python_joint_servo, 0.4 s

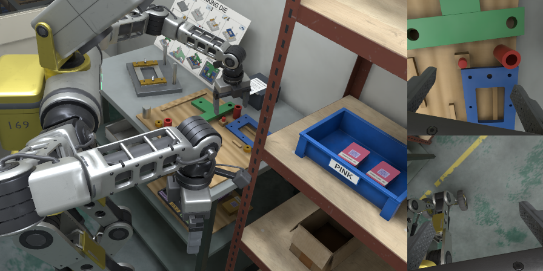R joints 25 120 -10 125 122 -87 25, 275 -375 317, 0 0 -100, 0 -100 0, 110. L joints 79 45 -90 81 77 -79 140, 531 278 90, 10 6 -99, 97 21 11, 97. Torso joints 392. Base. Camera 153 -895 985, 19 74 -65, 98 -16 10
right.servo_j([0.429, 2.101, -0.183, 2.182, 2.129, -1.525, 0.433])
right.gripper.move(0.110)
left.servo_j([1.381, 0.786, -1.569, 1.419, 1.344, -1.379, 2.448])
left.gripper.move(0.097)
torso.move(0.392)
base.move(0.000, 0.000, 0.000)

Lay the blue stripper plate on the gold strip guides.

right.servo_j([0.430, 2.100, -0.186, 2.183, 2.127, -1.523, 0.433])
left.servo_j([1.382, 0.520, -1.567, 1.095, 1.339, -1.358, 2.644])
left.gripper.move(0.110)
torso.move(0.393)
